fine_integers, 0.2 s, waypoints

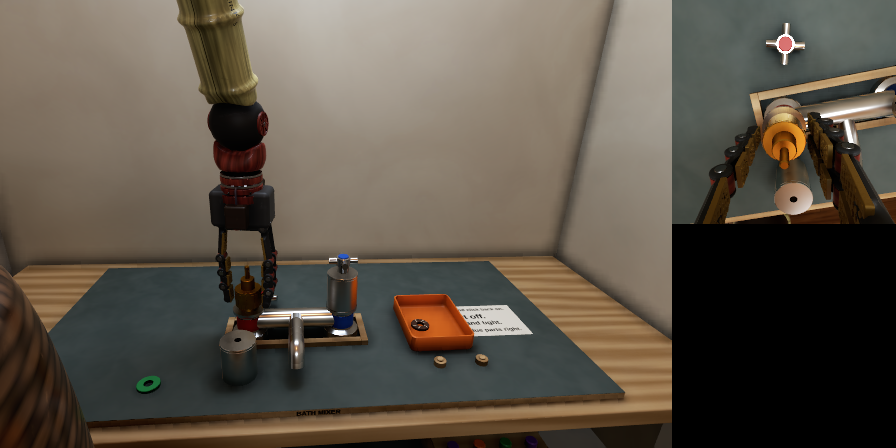R 585 -63 101, 1 0 -100, 9 -100 0, 53. Base. Camera -3 -287 448, 93 12 -34, 14 -99 3
58519,-6294,10063,31362,1461,96,5340,0,0,0

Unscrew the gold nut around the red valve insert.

58494,-6284,10039,31367,1473,66,1341,-7,-1,-2
